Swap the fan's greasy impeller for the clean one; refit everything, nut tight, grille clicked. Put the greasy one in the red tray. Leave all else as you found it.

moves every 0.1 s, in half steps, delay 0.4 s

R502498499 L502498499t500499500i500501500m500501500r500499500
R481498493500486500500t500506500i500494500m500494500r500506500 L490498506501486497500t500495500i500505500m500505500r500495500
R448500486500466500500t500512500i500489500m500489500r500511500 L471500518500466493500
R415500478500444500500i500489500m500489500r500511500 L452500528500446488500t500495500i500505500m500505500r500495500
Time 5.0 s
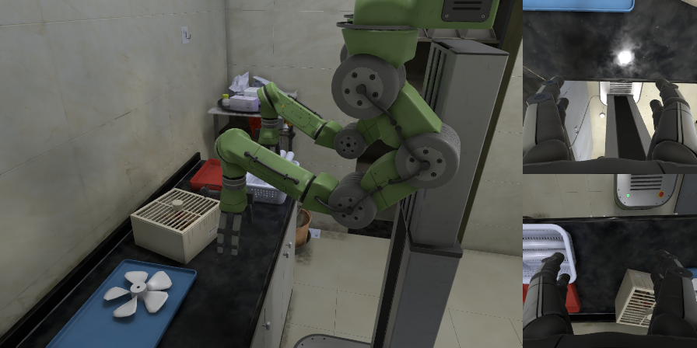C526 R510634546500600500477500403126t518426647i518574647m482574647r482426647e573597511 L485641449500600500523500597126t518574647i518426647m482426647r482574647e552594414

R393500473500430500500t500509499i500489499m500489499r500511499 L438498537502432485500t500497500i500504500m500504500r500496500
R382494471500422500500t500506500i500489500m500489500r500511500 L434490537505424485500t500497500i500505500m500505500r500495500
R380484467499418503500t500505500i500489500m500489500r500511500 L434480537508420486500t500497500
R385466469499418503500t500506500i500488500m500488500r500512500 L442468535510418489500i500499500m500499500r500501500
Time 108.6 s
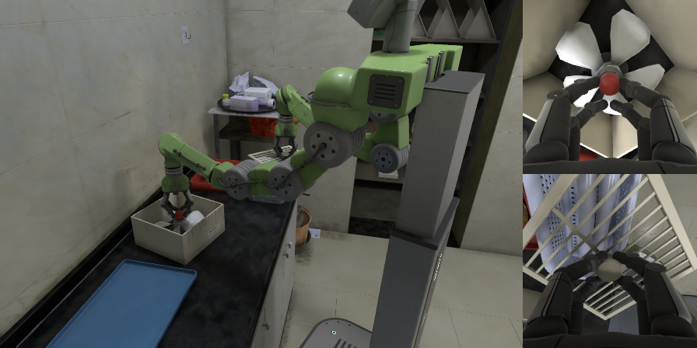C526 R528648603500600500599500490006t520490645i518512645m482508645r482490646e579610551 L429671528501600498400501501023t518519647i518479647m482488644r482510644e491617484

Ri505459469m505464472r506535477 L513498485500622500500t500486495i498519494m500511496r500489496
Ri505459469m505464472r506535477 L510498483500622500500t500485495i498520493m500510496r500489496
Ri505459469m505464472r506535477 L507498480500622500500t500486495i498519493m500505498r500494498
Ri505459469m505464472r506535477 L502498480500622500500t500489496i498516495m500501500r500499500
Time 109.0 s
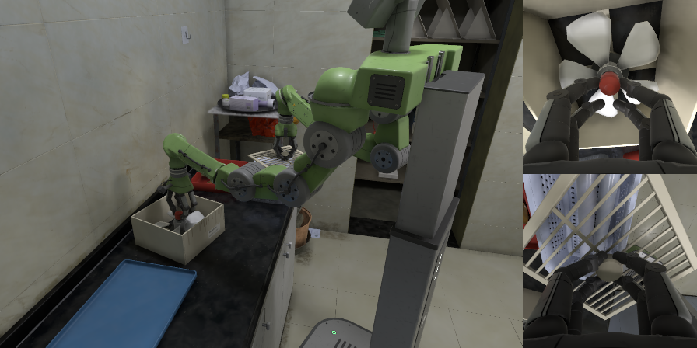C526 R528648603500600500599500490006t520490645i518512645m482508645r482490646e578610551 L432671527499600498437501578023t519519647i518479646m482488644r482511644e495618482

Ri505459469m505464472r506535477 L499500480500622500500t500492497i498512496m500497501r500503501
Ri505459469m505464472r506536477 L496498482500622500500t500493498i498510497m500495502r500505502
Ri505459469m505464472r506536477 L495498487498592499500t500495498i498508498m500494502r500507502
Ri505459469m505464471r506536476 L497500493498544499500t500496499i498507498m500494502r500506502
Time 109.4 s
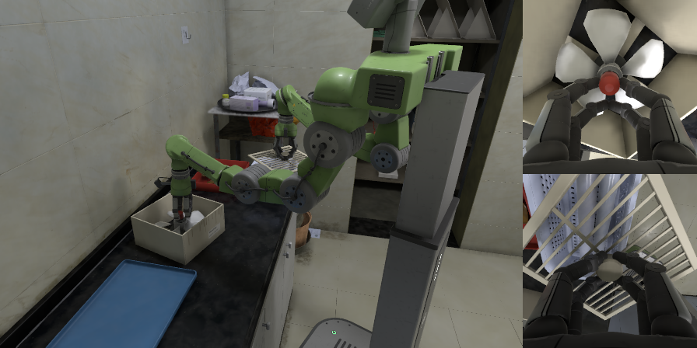C526 R528648603500600500599500490006t520490645i518512645m482508645r482490646e578610551 L433671523498600500518501598022t519518647i518479647m482492642r482505642e497618479

Ri505459469m505464471r506535476 Li498507499
Ri505459469m505464471r506535476 Lt500493498i498510497m500501500r500499500
Ri505459469m505464472r506536477 Lt500491497i498513496m500505498r500495498
Ri505459469m505464472r506535477 Lt500496499i499506498m500503499r500498499
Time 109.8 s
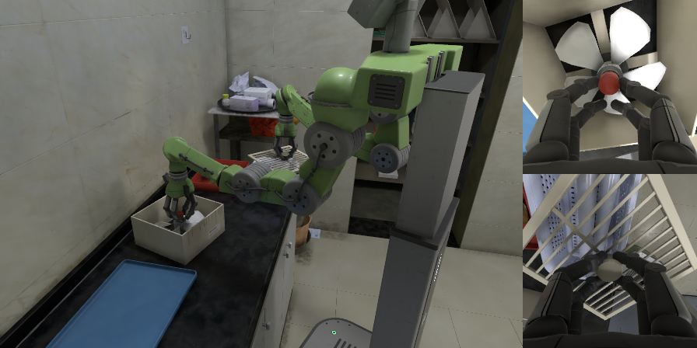C526 R528648603500600500599500490006t520490645i518512645m482508645r482490646e578610551 L432671521499600500573501568024t519519647i518479647m482487644r482511644e497616478

Ri505459469m505464472r506535477 Lt500501500i500499500m500498500r500501500
Ri505459470m505464472r506535477 Lt500502500m500496501r500504501
Ri505459470m505464472r506536477 Lt500502500i500498500m500495501r500505501
Ri505459469m505464472r506536477 L504498501500472500500t500503500i500498500m500496501r500505501
Ri505459469m505464471r506535476 L507498507502428501500t500504500i500497500m500495501r500505501
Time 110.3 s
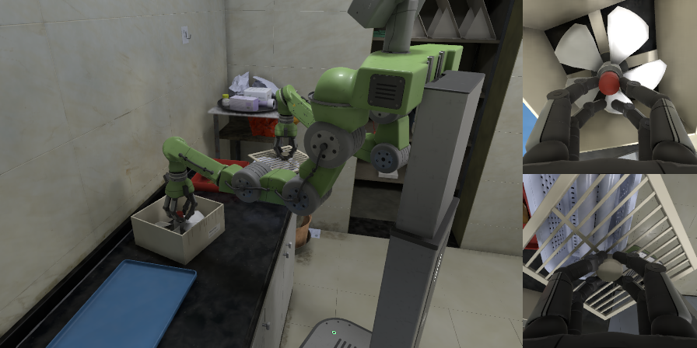C526 R528648603500600500599500490006t520490645i518512645m482508645r482490645e578610551 L432671521498600500573501568024t519519647i518478647m482488644r482510643e497616478

Ri505459469m505464471r506535476 L508498513502398501500t500505500i500496500m500492501r500509501
Ri505459470m505464472r506535477 L507498515500388500500i500498500m500492502r500509502
Ri505459469m505464472r506536477 L504498515500386500500m500494501r500508501
Ri505459469m505464472r506536477 L500498514500386500500m500496501r500505501
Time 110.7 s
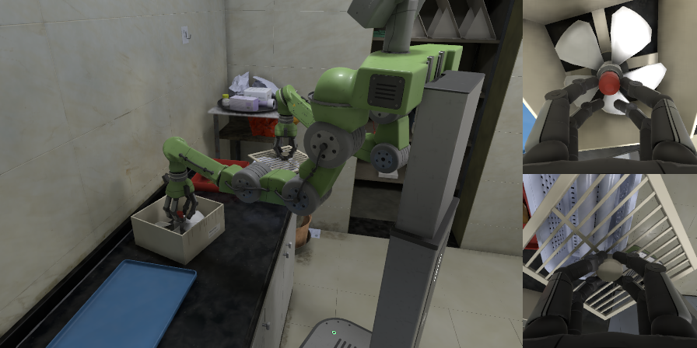C526 R528648603500600500599500490006t520490645i518512645m482508645r482490645e578610551 L432672522498600500556501583030t519522647i518476647m482483645r482515645e497617478

Ri505459469m505464471r506536476 L495498514500386500500
Ri505459469m505464471r506536476 L492496514500386500500
Ri505459470m505464472r506536477 L490498510500386500500
Ri505459470m505464472r506536477 L488498506500386503500
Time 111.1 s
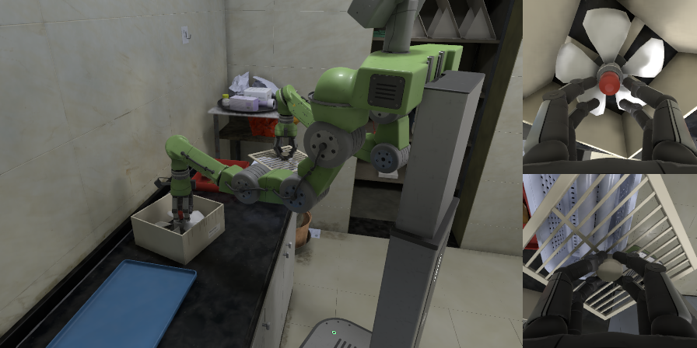C526 R528648603500600500599500490006t520490645i518512645m482508645r482490646e578610551 L433672525499600499478501598036t519526647i518474647m482475646r482524646e496618481

Ri505459470m505464472r506536477 L486498502500386503500
Ri505459469m505464471r506536476 L486498502500386500500
Ri505459469m505464471r506536476 L486498500500386500500
Ri505459469m505464471r506536476 L486498495500386500500
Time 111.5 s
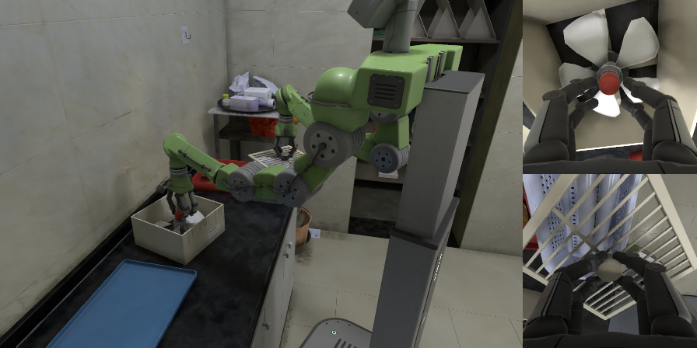C526 R528648603500600500599500490006t520490645i518512645m482508645r482490646e579610551 L431672527500600498414501551036t519526647i518474647m482475647r482525646e493618483

Ri505459470m505464472r506536477 L487498491502386501500
Ri505459470m505464472r506536477 L489498487502386501500
Ri505459470m505464472r506536477 L490498486500386500500
Ri505459469m505464471r506536476 L493498483500386500500
